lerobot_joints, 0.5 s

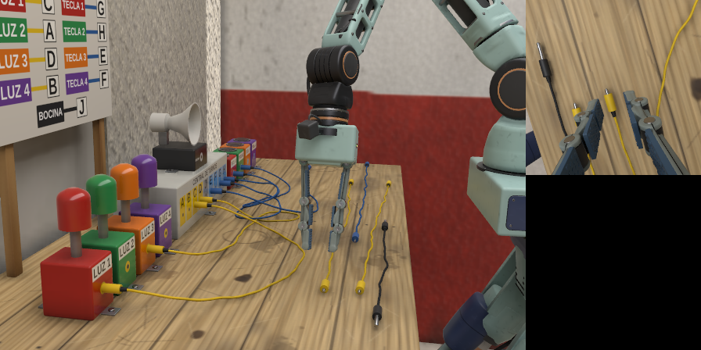R joints 33 38 62 130 -42 29 -27, 380 192 889, 3 26 -97, 100 -10 0, 30. Torso joints 349. Base. Camera 348 1149 1205, 13 -97 -22, -99 -14 1
{"j1.pos": 33.2, "j2.pos": 37.6, "j3.pos": 61.8, "j4.pos": 129.6, "j5.pos": -41.7, "j6.pos": 29.4, "j7.pos": -27.2, "grip.pos": 21, "t1.pos": 349.0, "forward.pos": 0.0, "left.pos": 0.0, "turn_left.pos": 0.0}

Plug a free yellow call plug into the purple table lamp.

{"j1.pos": 32.9, "j2.pos": 39.2, "j3.pos": 60.0, "j4.pos": 131.0, "j5.pos": -43.8, "j6.pos": 27.6, "j7.pos": -28.7, "grip.pos": 21, "t1.pos": 348.9, "forward.pos": 0.2, "left.pos": 0.0, "turn_left.pos": 0.0}
